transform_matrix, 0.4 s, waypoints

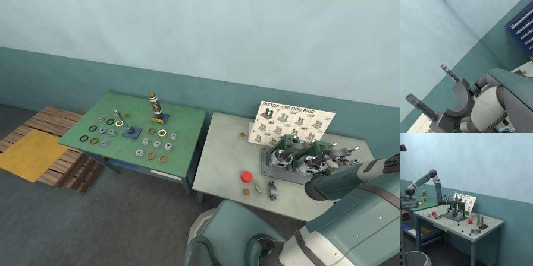R 639 -93 249, 91 41 -4, 41 -91 0, 25, tips 12 20 124, 14 76 125, 6 45 63. Base. Head 40 55. Camera -3 219 842, 44 37 -82, 64 -77 0
matrix: 0.036 0.415 0.909 0.639 0.011 -0.910 0.415 -0.093 0.999 -0.005 -0.038 0.249; gripper: 0.025; thumb: 0.012 0.020 0.124; index: 0.014 0.076 0.125; middle: 0.006 0.045 0.063
base: 0.000 0.000 0.000
head: 0.699 0.961

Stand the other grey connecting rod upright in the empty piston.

matrix: 0.033 0.415 0.909 0.636 0.012 -0.910 0.415 -0.094 0.999 -0.003 -0.035 0.239; gripper: 0.010; thumb: 0.023 0.063 0.106; index: 0.022 0.031 0.107
base: 0.000 0.000 -0.001
